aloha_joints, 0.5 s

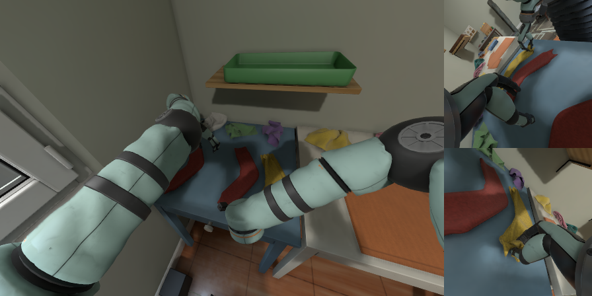R joints 118 17 -114 109 -147 100 -60, 455 5 753, 8 -4 -100, 89 -44 8, 0, tips 12 37 101, 15 50 104, 4 47 103. L joints 114 11 132 56 51 126 -2, 622 246 842, 0 -1 -100, 13 99 -1, 53, tips 13 -7 105, 18 -72 105, 3 -72 105. Torso joints 146. Base. Head 17 29. Camera 217 28 1259, 68 26 -68, 29 -96 -8
[1.993, 0.188, 2.302, 0.977, 0.897, 2.207, -0.030, 0.65, 0.013, -0.007, 0.105, 0.018, -0.072, 0.105, 0.003, -0.072, 0.105, 2.063, 0.292, -1.981, 1.896, -2.573, 1.744, -1.045, 0.00, 0.012, 0.037, 0.101, 0.015, 0.050, 0.104, 0.004, 0.047, 0.103, 0.146, 0.000, 0.000, 0.000, 0.300, 0.500]

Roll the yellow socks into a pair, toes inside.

[1.995, 0.187, 2.302, 0.980, 0.896, 2.208, -0.032, 0.65, 0.013, -0.007, 0.105, 0.018, -0.071, 0.105, 0.003, -0.072, 0.105, 1.991, 0.486, -1.847, 1.884, -2.379, 1.566, -1.226, 0.00, 0.016, 0.059, 0.089, 0.017, 0.032, 0.096, 0.004, 0.039, 0.100, 0.146, 0.000, 0.000, 0.000, 0.299, 0.500]
